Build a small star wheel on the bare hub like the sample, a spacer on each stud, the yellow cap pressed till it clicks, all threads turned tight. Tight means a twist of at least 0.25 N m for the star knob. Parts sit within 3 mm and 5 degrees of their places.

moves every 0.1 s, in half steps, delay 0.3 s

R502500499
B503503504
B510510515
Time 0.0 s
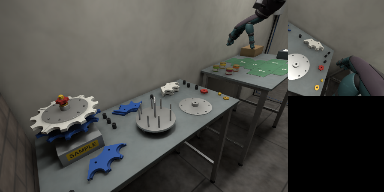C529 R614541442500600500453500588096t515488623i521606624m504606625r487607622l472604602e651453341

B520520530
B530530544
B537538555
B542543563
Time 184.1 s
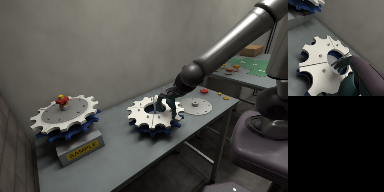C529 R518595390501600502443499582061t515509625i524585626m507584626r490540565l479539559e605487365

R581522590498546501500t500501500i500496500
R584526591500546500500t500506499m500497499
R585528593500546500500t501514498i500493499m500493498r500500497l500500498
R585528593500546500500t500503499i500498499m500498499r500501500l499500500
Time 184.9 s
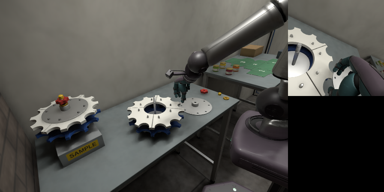C529 R539592414501600500483500599038t516523623i524577625m506575624r490540564l479539558e612487359

R582536592501544502500
R579552586501536502500
R573566579503528501500
R561570565502518499500
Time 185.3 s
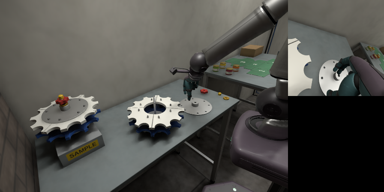C529 R552597428501600499509500600050t515514625i524579625m507580626r490540566l479539560e608487363

R547562547502512499500
R529540528
hold
R506506503
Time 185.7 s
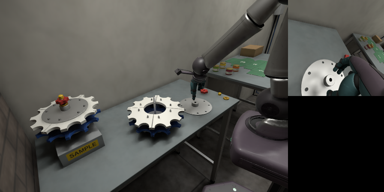C529 R564606441500600500526500596050t515514625i524579625m507580626r490540566l479539560e601488373

R503500501500500500500
hold
hold
hold
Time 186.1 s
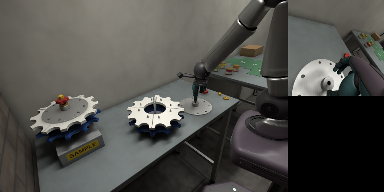C529 R567611445500600500529500596050t515514625i524579625m507580626r490540566l479539560e598489378

R501518497e493504520
R501536497
R501552497
R499554498
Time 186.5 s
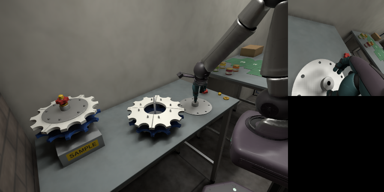C529 R567612445500600500529500596050t515514625i524579625m507580626r490540566l479539560e598489378

R502542499
R502528499t500508499i500494500m500493499
Rt500514499i500488500m500487499
R502502499t500513500m500487500
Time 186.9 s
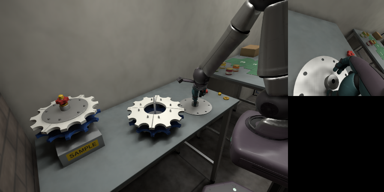C529 R567619445500600500529500596050t515514625i524579625m507580626r490540566l479539560e594491384

Rt500501500i500493500m500493500
Rt501508498i500500499m500498498r500500499l500500499
Rt502519494i499496498m499494496r500500497l500500497
Rt502526492i499493497m499491495l501500497
